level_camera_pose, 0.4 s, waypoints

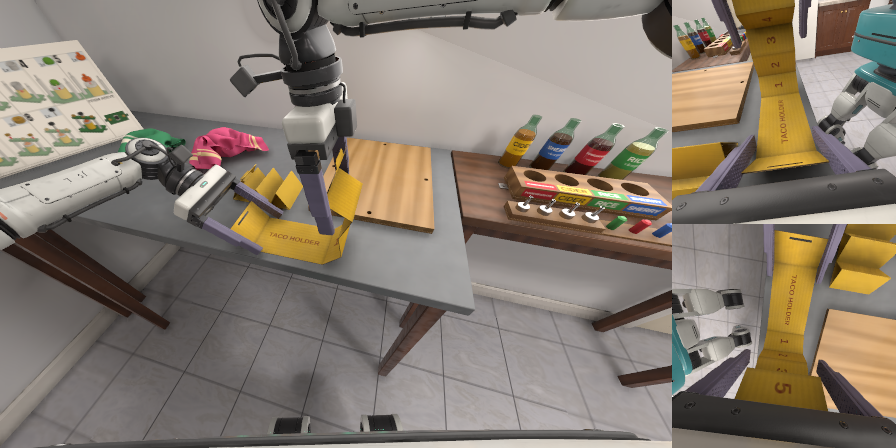R -1 262 296, 14 99 -3, 24 0 97, 117. L -156 381 334, 80 57 -20, -24 0 -97, 99. Base. Head -1 47. Camera 398, 0 74 68, 100 0 0
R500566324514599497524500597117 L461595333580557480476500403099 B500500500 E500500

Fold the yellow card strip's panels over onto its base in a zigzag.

R504567323511599497524500597117 L461595333580557480476500403093 E501500
